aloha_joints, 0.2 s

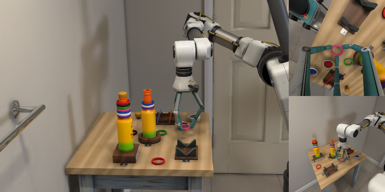R joints 131 34 -96 138 108 -81 96, 454 -30 51, 0 0 -100, 100 9 0, 40, tips 0 -25 198, 22 13 199, -25 15 199. Torso joints 137. Camera 337 1419 636, 17 -94 -30, -98 -17 -5
[2.283, 0.598, -1.674, 2.404, 1.884, -1.418, 1.675, 0.23, 0.000, -0.025, 0.198, 0.022, 0.013, 0.199, -0.025, 0.015, 0.199, 0.137]

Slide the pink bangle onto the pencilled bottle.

[2.371, 0.568, -1.592, 2.233, 2.044, -1.515, 1.557, 0.15, 0.000, -0.013, 0.195, 0.008, 0.005, 0.194, -0.011, 0.006, 0.194, 0.138]
